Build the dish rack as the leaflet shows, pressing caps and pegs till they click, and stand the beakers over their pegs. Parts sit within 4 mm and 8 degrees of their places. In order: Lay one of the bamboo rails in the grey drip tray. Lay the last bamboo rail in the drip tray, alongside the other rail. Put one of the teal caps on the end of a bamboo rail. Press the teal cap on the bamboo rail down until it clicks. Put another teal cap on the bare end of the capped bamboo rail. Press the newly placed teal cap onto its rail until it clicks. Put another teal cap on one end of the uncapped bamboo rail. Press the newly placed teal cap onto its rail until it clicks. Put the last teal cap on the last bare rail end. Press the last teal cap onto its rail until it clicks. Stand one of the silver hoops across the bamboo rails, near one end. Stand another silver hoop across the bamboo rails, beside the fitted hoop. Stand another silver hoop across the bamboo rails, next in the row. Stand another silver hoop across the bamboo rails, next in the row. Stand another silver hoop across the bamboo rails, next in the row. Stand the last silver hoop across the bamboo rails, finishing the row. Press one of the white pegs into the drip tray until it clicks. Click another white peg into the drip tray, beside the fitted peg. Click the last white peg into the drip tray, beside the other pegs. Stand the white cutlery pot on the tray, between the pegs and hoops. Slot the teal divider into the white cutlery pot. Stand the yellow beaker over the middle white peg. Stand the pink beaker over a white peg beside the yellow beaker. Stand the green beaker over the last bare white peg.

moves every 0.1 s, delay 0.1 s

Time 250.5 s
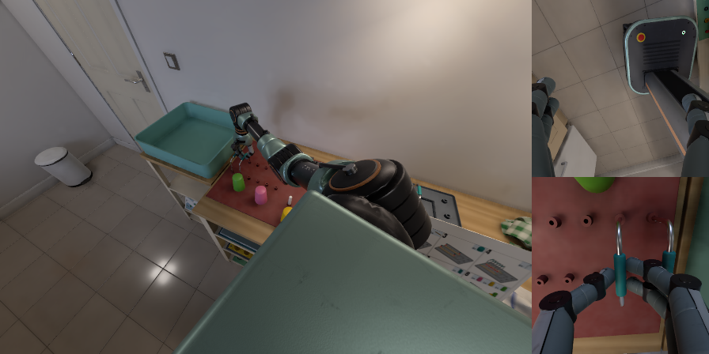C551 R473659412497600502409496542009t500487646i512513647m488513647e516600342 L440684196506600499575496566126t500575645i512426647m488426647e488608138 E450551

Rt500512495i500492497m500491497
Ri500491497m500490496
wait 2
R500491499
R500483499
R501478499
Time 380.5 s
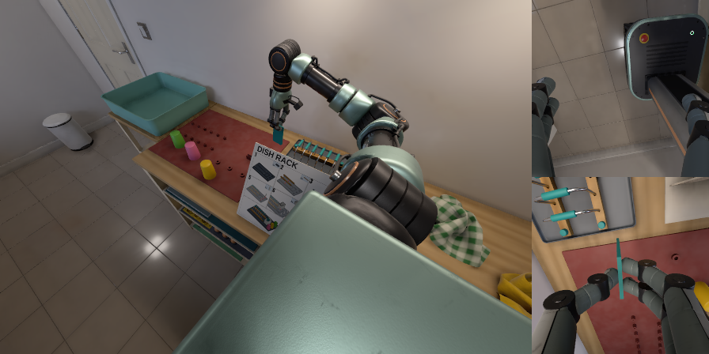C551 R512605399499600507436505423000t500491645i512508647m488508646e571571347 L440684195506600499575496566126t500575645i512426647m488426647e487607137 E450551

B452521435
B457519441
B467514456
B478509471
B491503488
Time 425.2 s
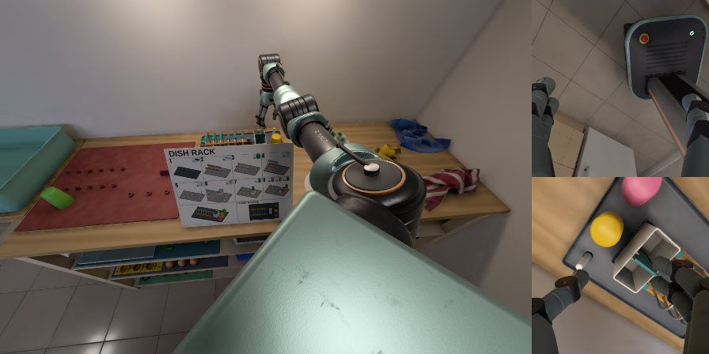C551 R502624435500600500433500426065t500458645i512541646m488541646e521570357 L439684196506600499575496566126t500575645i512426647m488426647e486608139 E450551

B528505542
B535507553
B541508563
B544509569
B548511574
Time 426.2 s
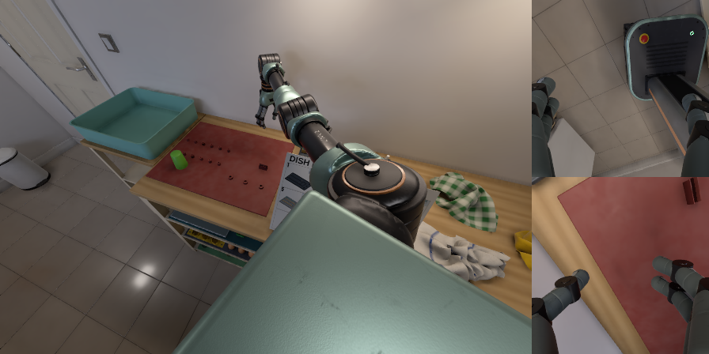C551 R502624434500600500433500426065t500458645i512541646m488541646e521570357 L440684196506600499575496566126t500575645i512426647m488426647e487608138 E450551

B537508557
R503496497501500501500 B531506548
R502497497 B523504536
B514503523
B507501511
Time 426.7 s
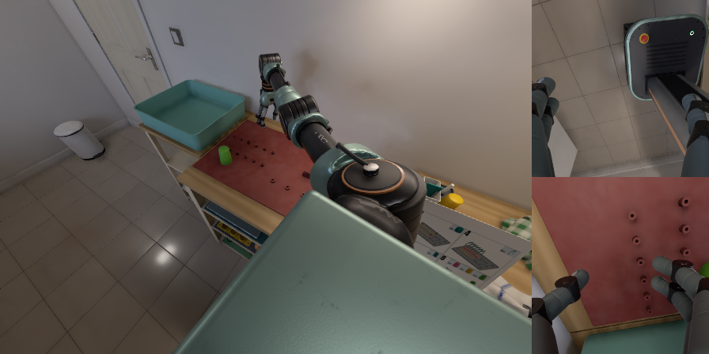C551 R503624434500600500433500426065t500458645i512541646m488541646e525570356 L441684196507600499575495566126t500575645i512426647m488426647e489608137 E450551

hold
hold
hold
hold
hold
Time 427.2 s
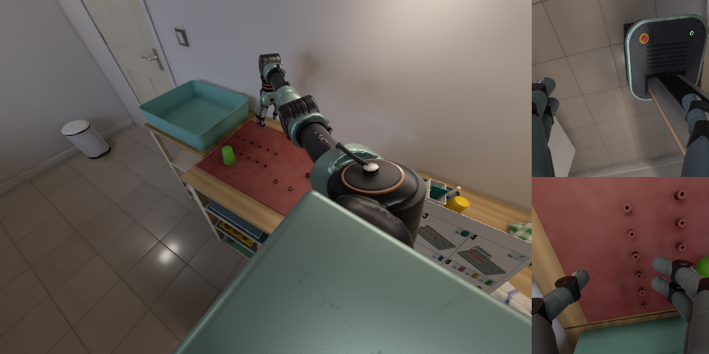C551 R502624435500600500433500426065t500458645i512541646m488541646e521571357 L439684196506600499575496566126t500575645i512426647m488426647e487608138 E450551

hold
hold
hold
hold
hold
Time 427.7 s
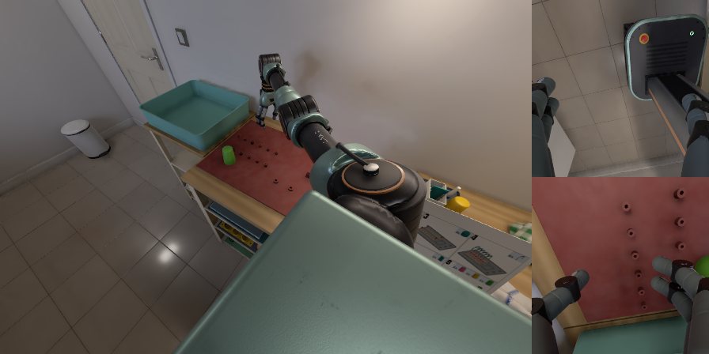C551 R502624434500600500433500426065t500458645i512541646m488541646e521570357 L440684196506600499575496566126t500575645i512426647m488426647e487608138 E450551

R491499494500498500500
R481498488500496500500
R469499482500494500500
R461499477500492500500
R457498475500491500500
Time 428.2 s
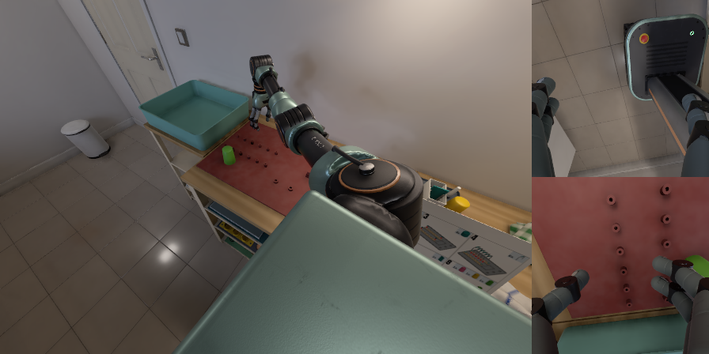C551 R493624429500600500438500422065t500458645i512541646m488541646e519576355 L440684196506600499575496566126t500575645i512426647m488426647e487608138 E450551

R455498473500491500500
R455498474500491500500
R454499474500490500500
R455501474500490500500
R457505475500491500500
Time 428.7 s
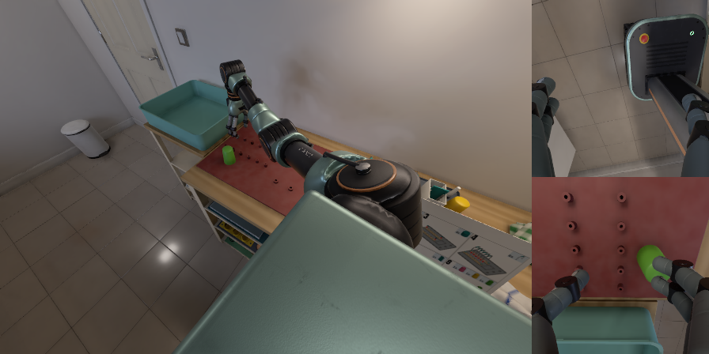C551 R469624416500600500452501412065t500458645i512541646m488541646e509583350 L440684196506600499575496566126t500575645i512426647m488426647e488608138 E450551

R464514479499493500500
R476521485500495501500
R488523492500497501500
R496520497
R500510499
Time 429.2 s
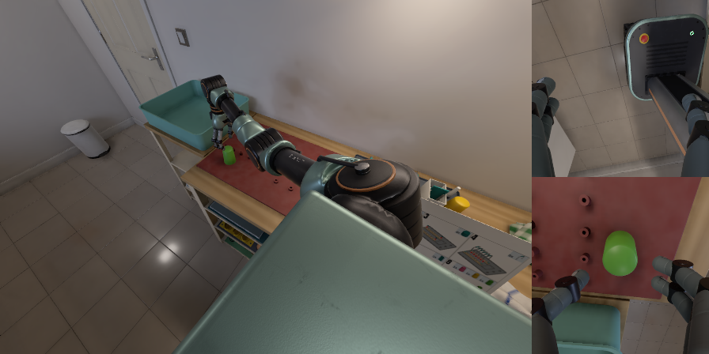C551 R455634409500600500462500408065t500458645i512541646m488541646e500587344 L440684196506600499575496566126t500575645i512426647m488426647e488608139 E450551

R501503499
hold
hold
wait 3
R501498500
hold
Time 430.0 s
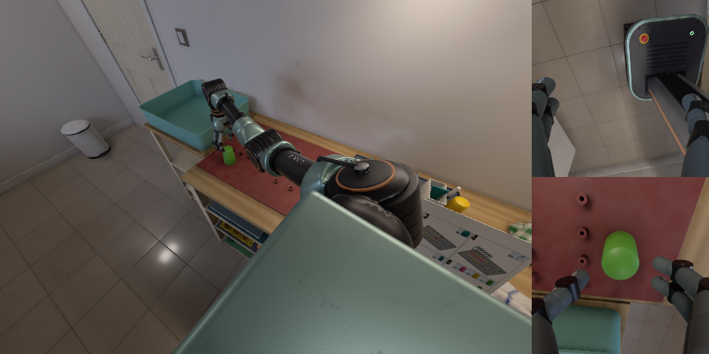C551 R455636409500600500462500408065t500458645i512541646m488541646e500587344 L440684196506600499575496566126t500575645i512426647m488426647e488608138 E450551

hold
R501499499
hold
R501504499
R502512499
R502518499500500499500
R502519499
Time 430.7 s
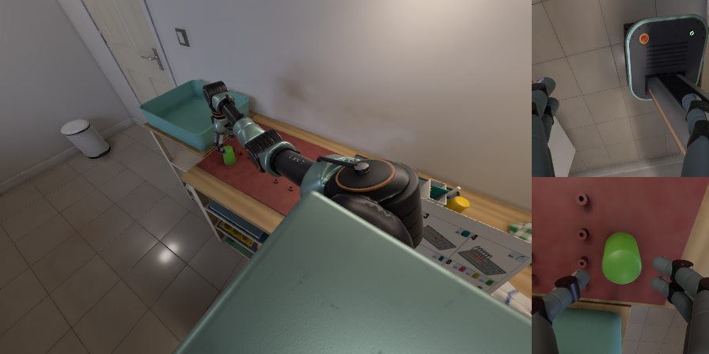C551 R455639409500600500461500408065t500458645i512541646m488541646e500588344 L440684196506600499575496566126t500575645i512426647m488426647e488608139 E450551

R501516499
R500513498
R500508498
hold
R501500499
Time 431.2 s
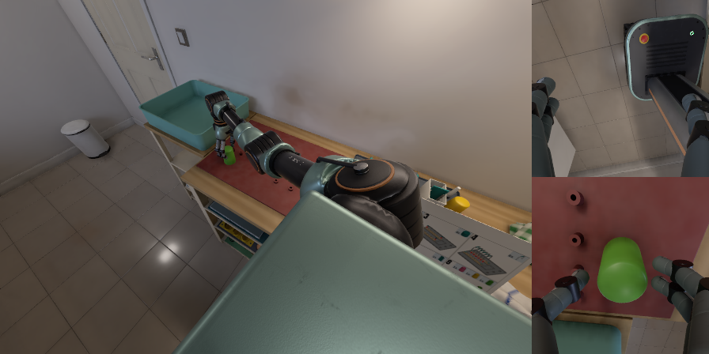C551 R455647409501600500461500408065t500458645i512541646m488541646e500589343 L440684196506600499575496566126t500575645i512426647m488426647e488608138 E450551

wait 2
Rt500505500i500495500m500495500
hold
Rt500505500i500495500m500495500
Rt500505500i500495500m500495500
Rt500505500i500495500m500495500
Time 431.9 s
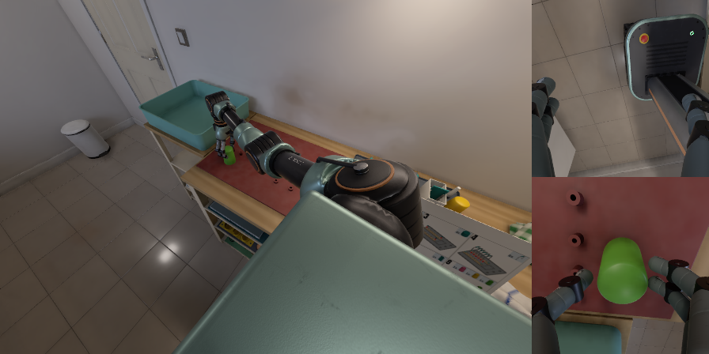C551 R455647409501600500461500408056t500463645i512536646m488536647e500589343 L440684196506600499575496566126t500575645i512426647m488426647e488608138 E450551

Rt500505500i500495500m500495500
Rt500505500i500495500m500495500
Rt500505500i500495500m500495500
Rt500505500i500495500m500495500
Rt500501500i500500501m500499500
Rt500504499i500497499m500497499
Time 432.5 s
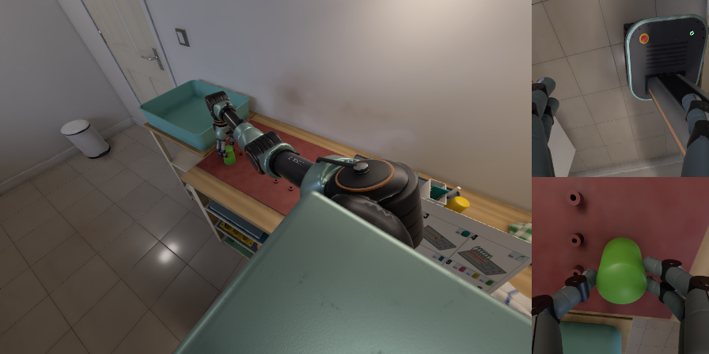C551 R455647409501600500461500408044t500469646i512530647m488531647e500589343 L440684196506600499575496566126t500575645i512426647m488426647e488608139 E450551

Rt500509498i500494499m500494499
Rt500512497i500491498m500491498
Rt500511497
Rt500511497i500491498m500490498
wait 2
R500490499
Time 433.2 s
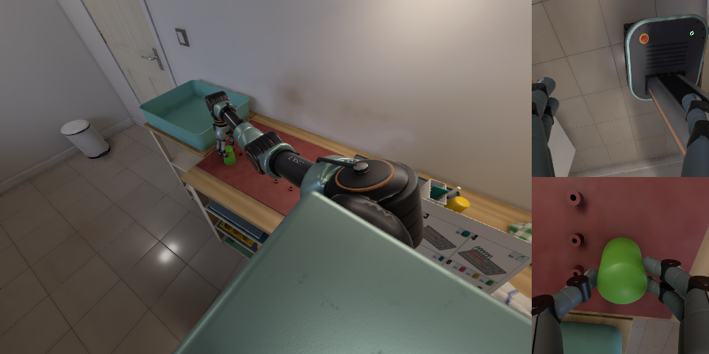C551 R455647409501600500461500408042t500471645i512529647m488530647e500589343 L440684196506600499575496566126t500575645i512426647m488426647e488608138 E450551

R501481499
R503472500
R507466500500501500500
R517459503501503501500
R529458506502504501500
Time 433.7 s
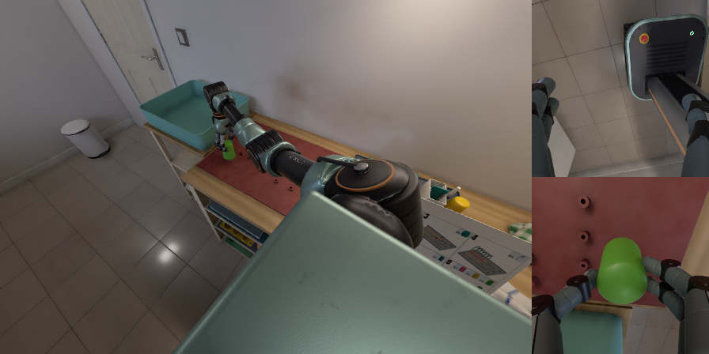C551 R456636409500600500461500408042t500471645i512529647m488530647e501588344 L440684196506600499575496566126t500575645i512426647m488426647e488608138 E450551

R540464508503506502500
R546473509504507502500
R550482511503508501500
R553487512501508500500
R552493512500508500500
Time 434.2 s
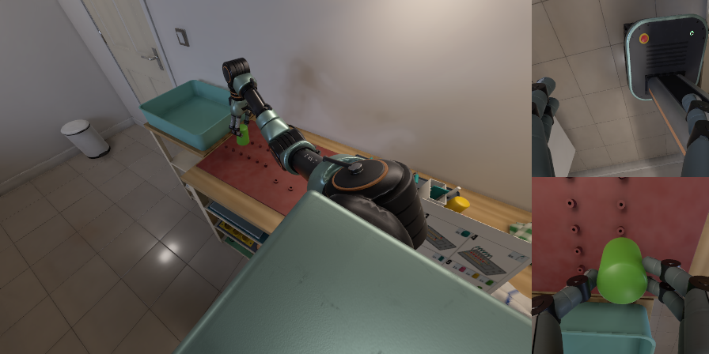C551 R477620414498600506451505413042t500471645i512529647m488530647e519591349 L440684196506600499575496566126t500575645i512426647m488426647e487608138 E450551

R552495512500509500500
R554497513499509499500
R554498512498509499500
R554499512497509499500
R554498513497508499500
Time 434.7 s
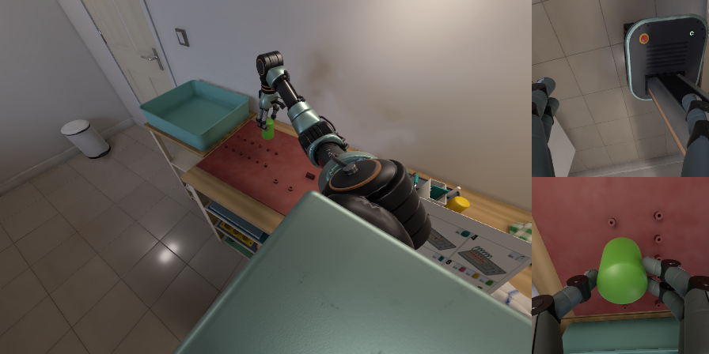C551 R502618421500600506439504421042t500471645i512529647m488530647e540587352 L440684196506600499575496566126t500575645i512426647m488426647e487608138 E450551

R554498512497508499500
R552498512497508499500
R554498512498509500500
R552498511500509500500
R552498511501508499500
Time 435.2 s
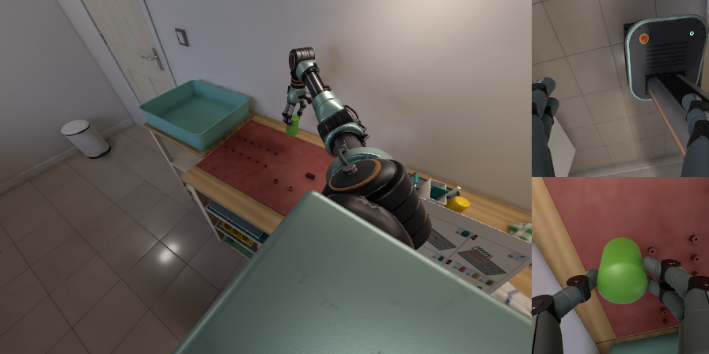C551 R533618428501600499426500432042t500471645i512529647m488530647e551578354 L439684196506600499575496566126t500575645i512426647m488426647e487608138 E450551

R547498510500507499500
R536498508500506499500
R525498506501504499500
R512498502501502499500
hold
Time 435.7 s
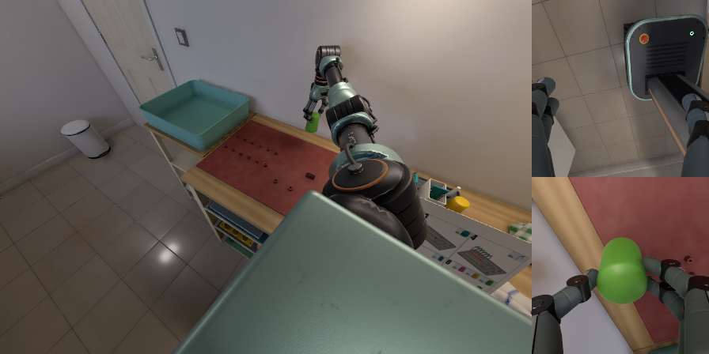C551 R555618434501600499419500442042t500471645i512529647m488530647e554570355 L439684196506600499575496566126t500575645i512426647m488426647e487608138 E450551

hold
hold
R500499499
B498500500
B492498499
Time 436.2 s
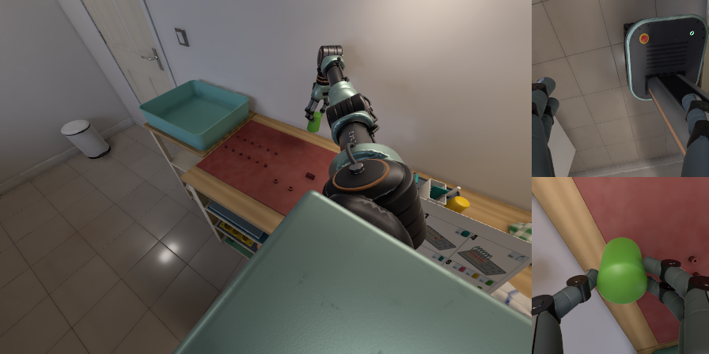C551 R557618434502600499418501443042t500471645i512529647m488530647e554569355 L439684196506600499575496566126t500575645i512426647m488426647e487608138 E450551

B484496497
B474494496
B466493495
B458491494
B452489492
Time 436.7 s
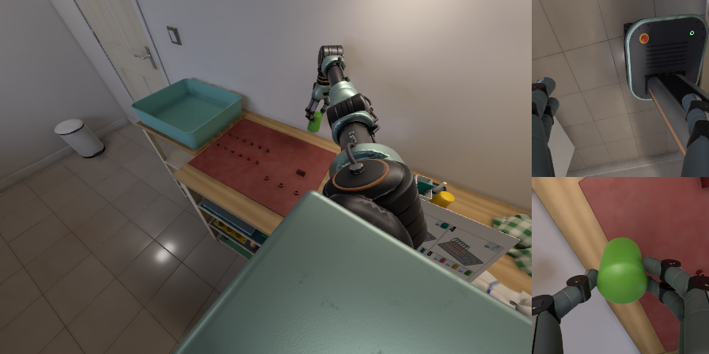C551 R557618434502600499418501442042t500471645i512529647m488530647e555569355 L440684196507600499575496566126t500575645i512426647m488426647e489608137 E450551

B445488491
B440487491
R501498497500500501500 B437486491
B433485490
B431485489
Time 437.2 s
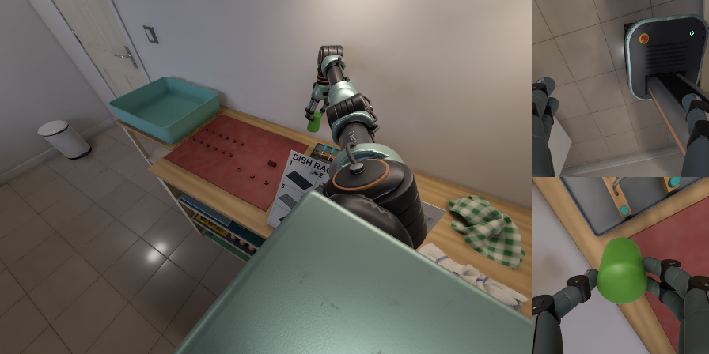C551 R557618434501600499418500442042t500471645i512529647m488530647e550569357 L440684196506600499575496566126t500575645i512426647m488426647e485608140 E450551

B429485489
B430485489
B431486489
B435486490
B439487491
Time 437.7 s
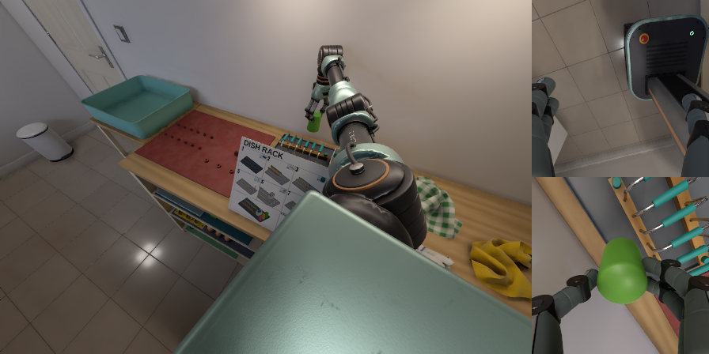C551 R556618434501600499418500442042t500471645i512529647m488530647e549569358 L439684196506600499575496566126t500575645i512426647m488426647e483608140 E450551

B443488491
B448489492
B454490493
B462491494
B471493495
